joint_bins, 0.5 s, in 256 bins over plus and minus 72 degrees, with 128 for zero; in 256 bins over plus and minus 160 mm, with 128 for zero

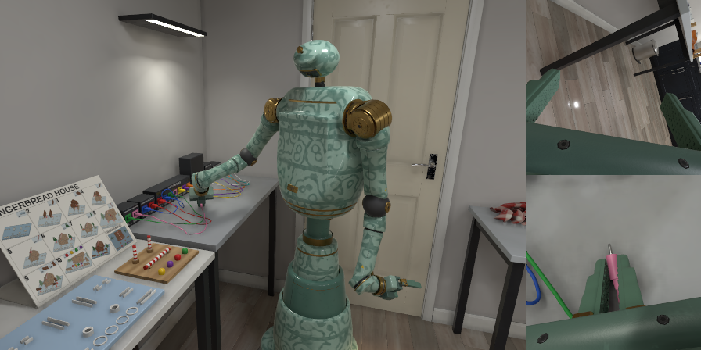R joints 2 42 -16 92 55 -130 -10, 293 -523 876, -23 -60 -77, -93 36 0, 11. L joints -18 -2 9 40 8 -107 73, -166 320 691, -90 31 -32, -2 69 72, 110. Torso joints 460. Base. Camera 906 909 1437, -55 -80 -26, -83 56 1

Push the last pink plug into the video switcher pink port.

116 140 151 163 156 117 119 0 128 128 128 128 128 128 128 255 128 128 128 128
